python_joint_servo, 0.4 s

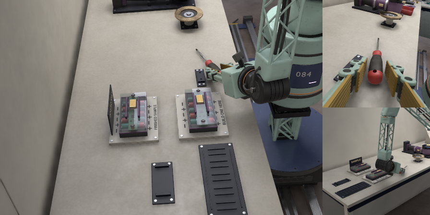R joints 28 45 128 -44 67 -5, 267 -372 29, -84 -28 -46, -32 95 0, 45. Torso joints 39. Camera 1418 -556 933, -74 -1 -68, 4 100 -6
arm.servo_j([0.487, 0.782, 2.241, -0.771, 1.176, -0.095])
arm.gripper.move(0.045)
torso.move(0.039)

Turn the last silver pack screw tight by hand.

arm.servo_j([0.488, 0.778, 2.242, -0.771, 1.173, -0.096])
arm.gripper.move(0.000)
